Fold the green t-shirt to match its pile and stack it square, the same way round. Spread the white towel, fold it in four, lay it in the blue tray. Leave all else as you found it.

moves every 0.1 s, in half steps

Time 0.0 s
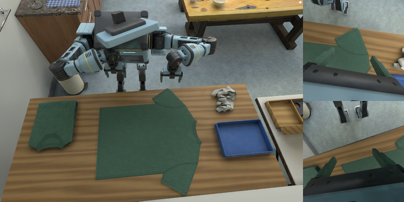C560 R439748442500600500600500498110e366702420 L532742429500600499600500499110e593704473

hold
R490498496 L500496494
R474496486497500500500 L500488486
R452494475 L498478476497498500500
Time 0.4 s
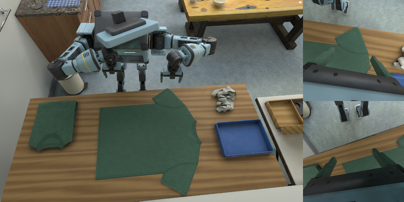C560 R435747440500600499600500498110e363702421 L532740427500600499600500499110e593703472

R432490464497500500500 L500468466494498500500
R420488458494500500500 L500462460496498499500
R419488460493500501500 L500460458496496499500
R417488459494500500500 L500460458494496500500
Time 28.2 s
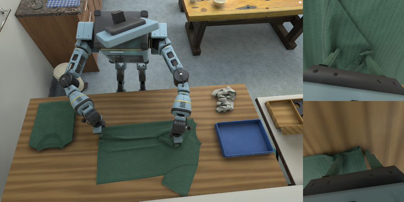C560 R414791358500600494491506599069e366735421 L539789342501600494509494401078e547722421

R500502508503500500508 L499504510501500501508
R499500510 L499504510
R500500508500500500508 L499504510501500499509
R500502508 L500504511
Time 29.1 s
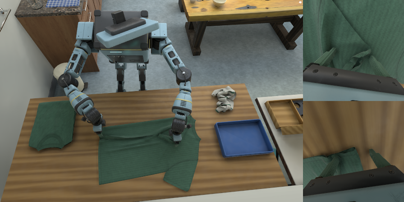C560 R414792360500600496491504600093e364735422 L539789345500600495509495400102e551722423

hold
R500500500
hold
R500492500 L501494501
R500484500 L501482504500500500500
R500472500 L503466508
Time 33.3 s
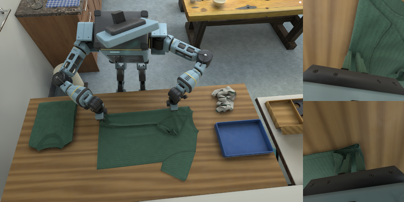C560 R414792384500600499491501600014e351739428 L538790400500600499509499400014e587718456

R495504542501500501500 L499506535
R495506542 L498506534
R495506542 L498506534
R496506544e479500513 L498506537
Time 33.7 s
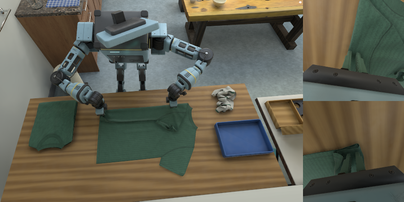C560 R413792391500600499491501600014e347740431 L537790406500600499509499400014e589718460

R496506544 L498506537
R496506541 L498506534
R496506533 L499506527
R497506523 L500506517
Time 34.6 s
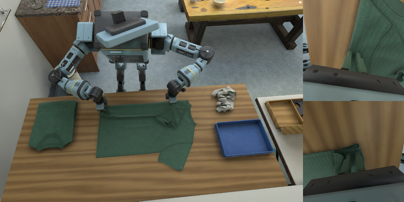C560 R412792400500600500491501600014e343740433 L536790413500600499509499400014e591718465

R497492503 L501488499
R497486500 L500480489
R494484497 L500476477
R494490494 L498484465e488488475
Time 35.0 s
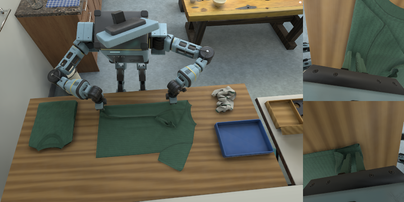C560 R411789400500600500491500600014e342739433 L536786410500600500509500400014e591717464

R497498494 L498496456e486492469
R497500494 L497500452e484498468
R497500494 L497502455e481494465
R497500494 L495500453e483498469
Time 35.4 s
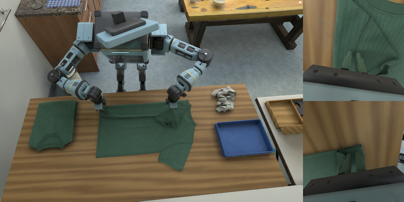C560 R411789399500600500491500600014e342739433 L536786401500600500509500400014e587716456

R497500494 L495498453e481502471
R499500493 L495500453e480498469
R499504496 L497504455e478498468
R499502493 L495502453
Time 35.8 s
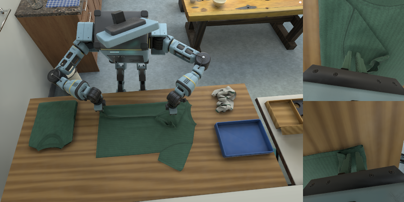C560 R410789397500600500491500600014e342739433 L535786389500600500509500400014e582716449

R498498490 L495498453
R501500487 L494502455
R501500482 L492502453
R500498475 L492504453
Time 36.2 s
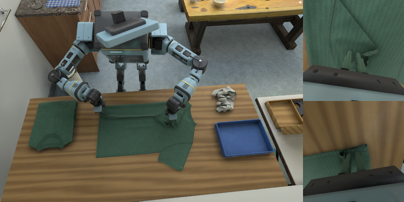C560 R410789394500600500491500600014e343738432 L533786379500600500509500400014e577716442

R500498472 L492506456
R501498470 L491504455
R502500469 L492502453
R501500467 L495500453e467498471
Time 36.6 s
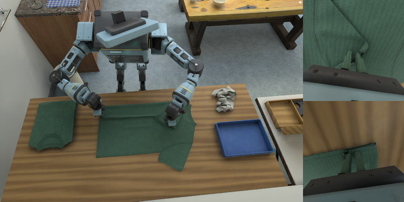C560 R410789387500600500491500600014e346738430 L532787369500600500509500400014e570718435

R501500467 L495502453e466498472
R504498467 L492500453
R504498467500500500503 L494500455500500500503
R504494465500500500503 L497494455497500500500
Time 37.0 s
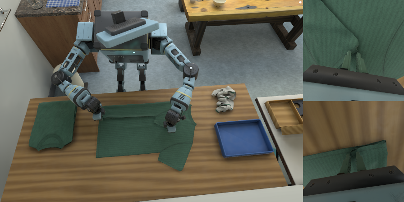C560 R411788380500600500491500600017e350737428 L530786358500600500509500400017e561718429

R504486465 L497488458493500499500
R504472470 L497476466492500500500
R503462477 L498464476492500500503
R503456483e507472490 L500456483493500499500
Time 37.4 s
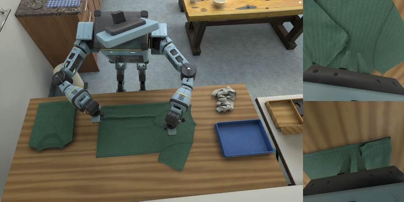C560 R412782373500600500491500600017e354734425 L530780351500600495509495401020e557717426

R500460489499500499503 L500460489493500499500
R500468492 L501470493e503480503
R500480494500500500500 L501480496497500500500
R501490499 L500490497
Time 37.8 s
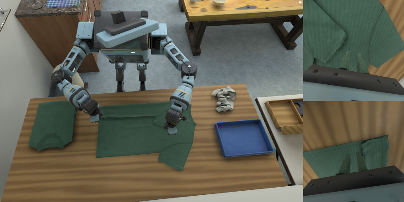C560 R411776372500600500491500600020e355729424 L530774350501600491509491401020e558713426

R500498500
hold
hold
B503498501
B511494503
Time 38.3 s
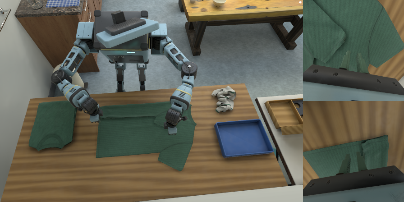C560 R412775371500600500491500600020e355729423 L530774350501600491509491401020e558713426

B522488506
B534482509
B543477512
B550474514
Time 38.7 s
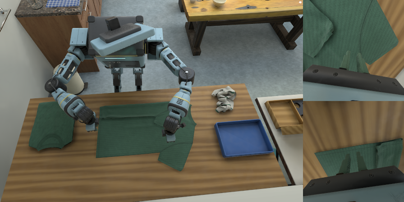C560 R407775354500600500488500599020e350729407 L526774336501600491512491401020e553713415

B553471515
B554471515
B552473515
B547475514
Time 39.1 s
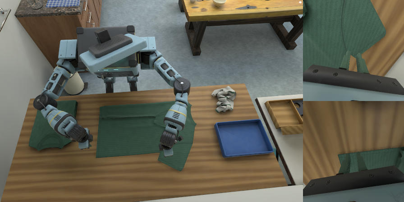C560 R402776328500600500483500599020e343729379 L522774316501600492517491402020e544713396

B540478512
B532483509
B521489506
B509495503
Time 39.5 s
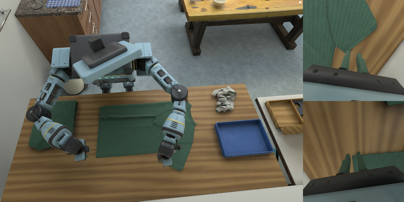C560 R400776314500600500481500598020e339729361 L520774305502600492519492402020e540713385

hold
hold
hold
hold
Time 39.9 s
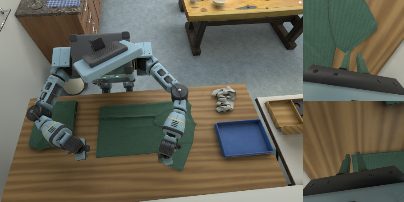C560 R400775315500600500481500598020e339729361 L520774306501600491519491402020e540713385

hold
hold
hold
R509506503500502500503 L514506497501502501503
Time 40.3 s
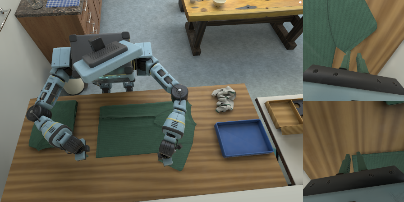C560 R400776315500600500481500598020e339729361 L521774306501600492519491402020e540713385

R517512505500504500508 L528512494503504500510
R527520510500506500500 L547520492506506500500
R535524512500508500506 L562526488507508501506
R540528514500510500500 L569528486507510501500
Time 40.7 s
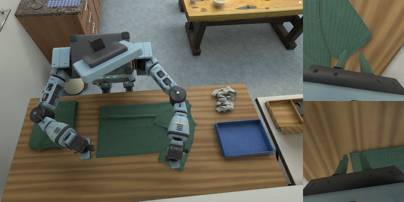C560 R407780317500600500486500599034e342732360 L532779303500600496514496401036e538716383

R537526514500510500500 L563528487508510500500
R527520512500506500500 L549520490506508500500
R517512505500504500500 L530512493503504500500
L514506497
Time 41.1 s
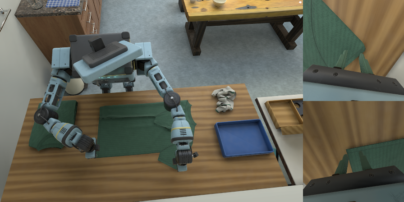C560 R412784319500600500491500600034e347734359 L541783302499600500509500400036e529721378

R501502501500500500503 L503502500500500497503
hold
L501498499500500500500
hold
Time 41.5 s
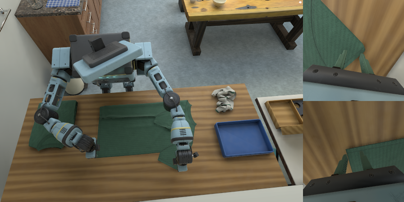C560 R412784319500600500491500600037e347735359 L542783302500600500509500400039e529721377

hold
hold
R501508504 L501508504
R503518506 L504518507
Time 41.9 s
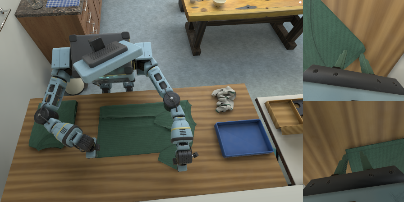C560 R412785320500600500491500600037e347735360 L542784302500600500509500400039e529721378

R503526506 L504524507
R501526504 L501524504
R500522503 L500522503
R500518500 L501518501
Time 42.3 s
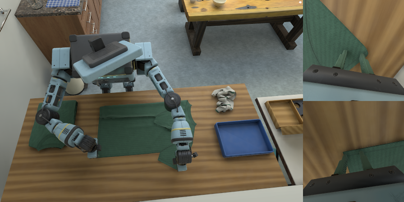C560 R413790321500600500491500600037e347738360 L542789303500600500509500400039e530724378

R500516500 L503514500
R500512500 L500512500
R501506499500500500497 L499506499500500500497
R501504499 L500506500
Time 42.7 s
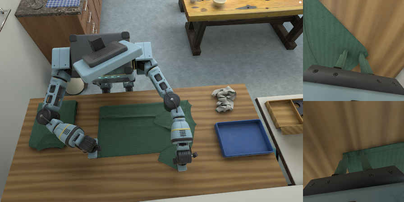C560 R413792321500600500491500600034e347739361 L543790303500600500509500400036e530725378

hold
hold
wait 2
R499504501 L500506503500500500503
R499504504500500500497 L499506504500500500496
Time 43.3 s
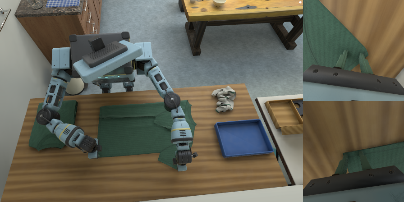C560 R413792321500600500491500600034e347739361 L543790303500600499509499400036e531725379

R500504506 L499506507
R500504506500500500494 L499506507501500499494
R500504506 L500506508
R499504504500500500496 L500506508501502501495
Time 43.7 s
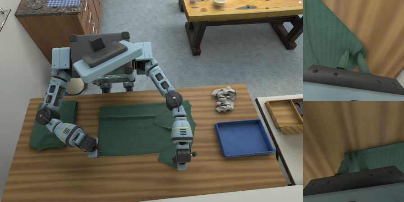C560 R413792322500600500491500600025e346739361 L542790304501600500509499400026e533724380

R497504506 L501506507
R497504506500500500495 L500506506500500500494
R499504504 L500506508e511492506
R500504506501502501495 L500506508503500500495e506492506
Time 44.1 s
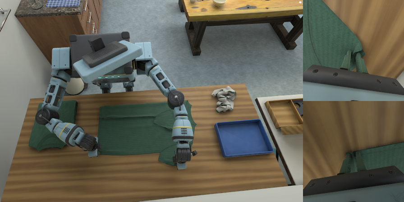C560 R412792323500600499491501600016e345739361 L542790306500600499509499400016e536723382

R499504507 L500506508
R497504509500500500500 L499506510
R499504504500500500494 L500506508500500500494
R500504503500500500494 L501506504500500500494
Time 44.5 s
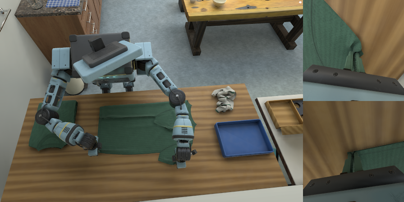C560 R412792324500600500491500600005e345740361 L542790307500600500509500400005e538723383

hold
hold
hold
R500504500500500500490 L500506500500500500490
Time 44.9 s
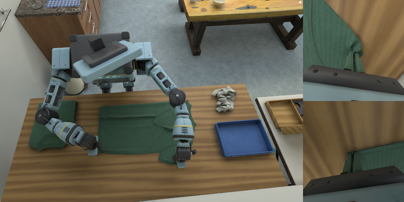C560 R412792325500600499491501600004e345740361 L542790307500600500509500400004e538723383

hold
hold
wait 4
R500500500 L501496501
R500494500 L501482501
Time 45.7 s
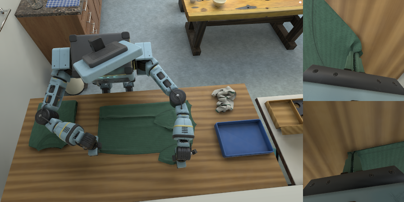C560 R412792325500600500491500600004e345740361 L542789307500600500509500400004e538722384

R500486500 L500464503
R499478501e499484496 L499448507
R499476501e499484496 L499444510
R500478503e497486497 L500446514
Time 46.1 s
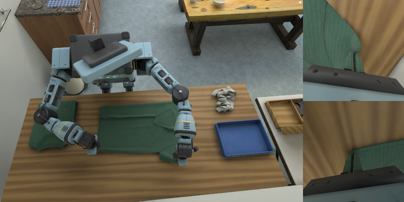C560 R412788325500600499491501600004e344737361 L542778309500600499509499400004e542717386

R499482504 L499448518
R499482507 L497448523
R500482508497500500500 L497452528
R499482510 L496454533
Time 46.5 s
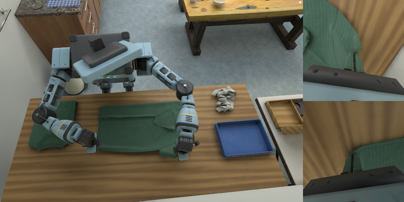C560 R412784326500600499491501600004e343735360 L541769314500600499509499400004e547712391

R499484510 L496456535
R497484511497500500500 L496460538
R499486513 L496464541e527478532
R499488513497500500500 L496466544
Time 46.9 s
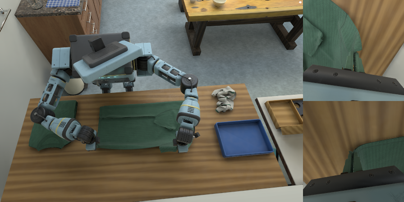C560 R412781329500600497491503600004e341734361 L541759322500600499509499400004e554707399

R497488514 L496470547
R499488516497500500500 L498472548
R499492516497500500500 L496476550
R499492516497500500500 L495478551
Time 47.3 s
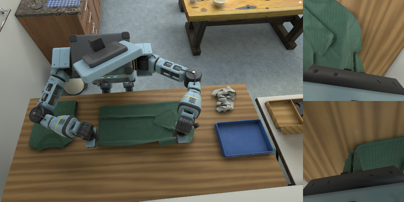C560 R412778332500600495491506599004e340734361 L540753334500600499509499400004e560706408

R497494517497500500500 L495482554
R497494517496500499500 L496486555
R497496517496500499500 L495490554e519496541
R497496517496500501500 L495492554503500500500
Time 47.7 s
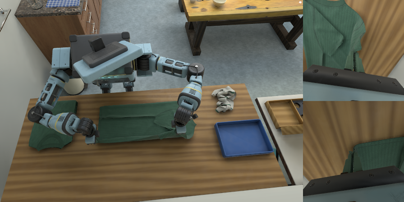C560 R411777336501600491491509599004e338734362 L539750346500600499509499400004e565705417

R499498518496500501500 L495496557
R500500517496500499500 L496500555
R499502518496500499500 L495504557
R497502517494500500500 L494506555
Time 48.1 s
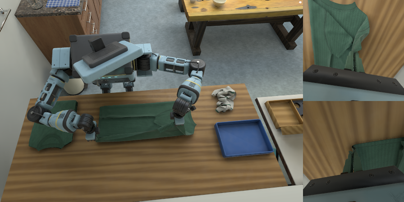C560 R411777340501599488491512599004e336734362 L537750359500600500509500400004e569707427

R497504517494500500500 L495510554
R497506517494500500500 L495514554
R497506517494500500500 L496518552
R499506516494500500500 L496520552
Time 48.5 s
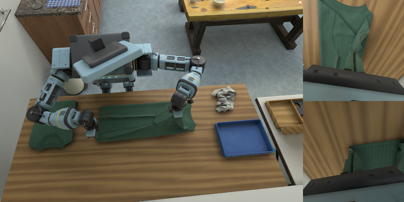C560 R410778344501599483491517598004e334735363 L536753371500600500509500400004e571711437

R500508514494500500500 L496524550
R499510516493500499500 L495528548
R497512514493500499500 L495532545
R499512513493500499500 L495534542
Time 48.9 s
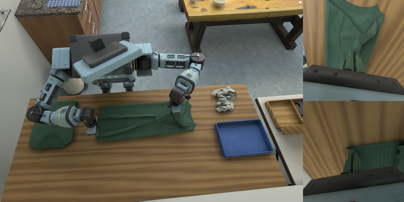C560 R410780347502598478491522597004e333737364 L535760381500600500509500400004e572714447

R500514511492500500500 L498538540
R499514510492500500500 L498542537
R499514510493500499500 L496544533
R499516507492500500500 L496546530
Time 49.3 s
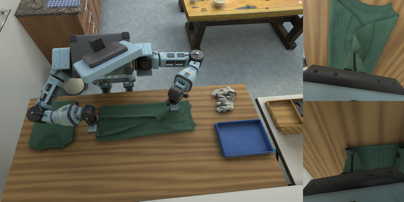C560 R410783350503596473491527596004e332739365 L535768388500600500509500400004e572717455

R500518506492500500500 L497550525
R500518506490502499500 L499552518499500501500
R499520501490502499500 L499554513
R500520500490500499500e496504504 L500552508
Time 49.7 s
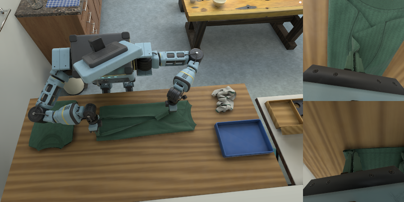C560 R410787351503594466492534594004e332742366 L534781393500600500509500400004e572718460

R500514500492500500500 L500538506
R500508500494500500500 L500524503e499506501
L500512500e496508499
hold
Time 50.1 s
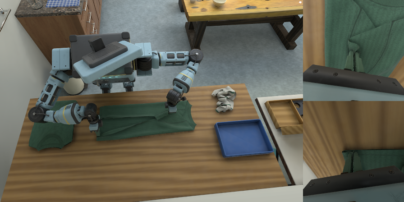C560 R410789351503593462492538592004e331742366 L534786393500600500509500400004e572719460

hold
hold
hold
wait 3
L500488497
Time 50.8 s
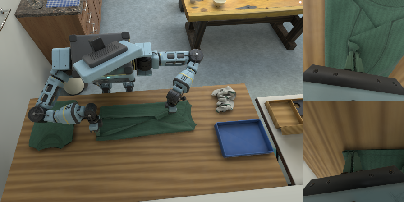C560 R410789351503593463492538592004e331742366 L534786393500600500509500400004e572719460

L501476493
L501462487
R500500497 L501450479
L501446473
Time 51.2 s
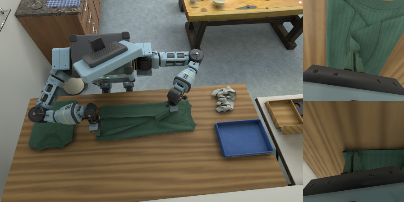C560 R410789350503593462492538592004e331742366 L535776390500600500509500400004e572718458

L503448472
L504450467
L504452465
L504456459
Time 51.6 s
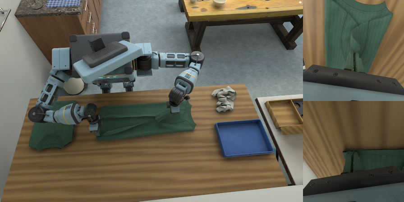C560 R410789350503593462492538592004e331742366 L535765383500600500509500400004e573716451

R500502497 L504460456
L504466453
L505470449
Re500500500 L505476446e494480452
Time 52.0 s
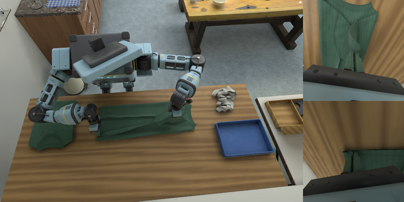C560 R410789350503593462492538592004e331742366 L536758373500600500509500400004e572713441

L505482446
L502494463
L501508487
L500520517
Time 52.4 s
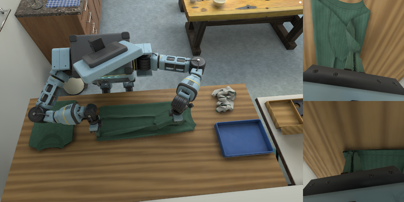C560 R410789350503593463492538592004e331742366 L537757366500600500509500400004e571710434

L498532540
R500500500 L496540547
L496542544
L496544538
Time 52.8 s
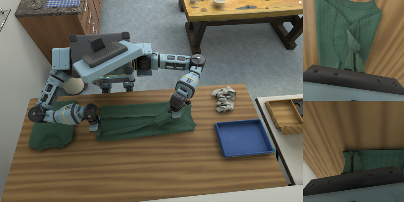C560 R410789350503593463492538592004e331742366 L536766376500600500509500400004e572714443

L496548535
L496550533
L497552528
L499554524
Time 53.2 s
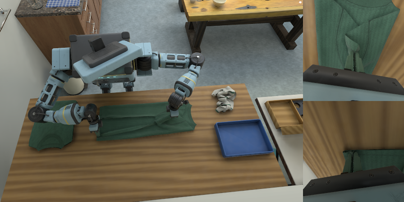C560 R410789350503593463492538592004e331742366 L535778382500600500509500400004e573717449

L497554520
L499540513
L499524507
L500512503
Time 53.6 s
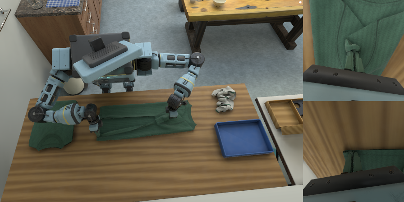C560 R410789350503593462492538592004e331742366 L535785385500600500509500400004e573718451

hold
L500500500
hold
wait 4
L500488497
